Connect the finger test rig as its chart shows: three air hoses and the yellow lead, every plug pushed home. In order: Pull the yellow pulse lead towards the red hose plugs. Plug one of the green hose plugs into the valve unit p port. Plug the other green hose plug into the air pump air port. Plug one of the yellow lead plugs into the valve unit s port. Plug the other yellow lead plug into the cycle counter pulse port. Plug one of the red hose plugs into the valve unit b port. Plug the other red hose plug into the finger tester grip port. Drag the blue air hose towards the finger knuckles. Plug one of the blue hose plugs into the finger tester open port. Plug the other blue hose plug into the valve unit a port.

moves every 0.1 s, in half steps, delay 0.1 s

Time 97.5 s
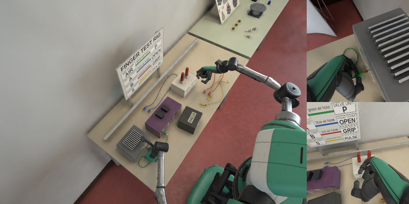C558 R560739443451577458453517587011t517529606i517566608m506543574r490540566l478539559e669718402 L480790348501580560556450566002t519466606i518443608m506455563r490457556l478458551e501729252

L494500501
hold
hold
L500498500
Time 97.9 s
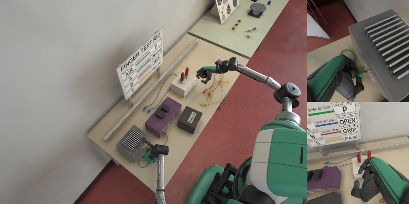C558 R560739443451577458453517587011t517529606i517566608m506543574r490540566l478539559e669718402 L479790349502579562561450562002t519466606i518443608m506455563r490457556l478458551e501729251

hold
hold
hold
L498500500
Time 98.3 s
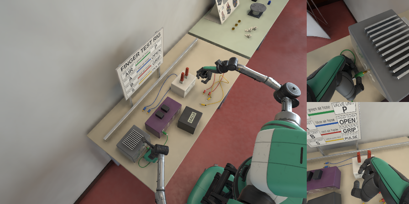C558 R560739443451577458453517587011t517529606i517566608m506543574r490540566l478539559e669718402 L479790349502579562561450562002t519466606i518443608m506455563r490457556l478458551e501729251

L497500503
hold
Lt500492497i501507497
L498498500t501491496i502508496
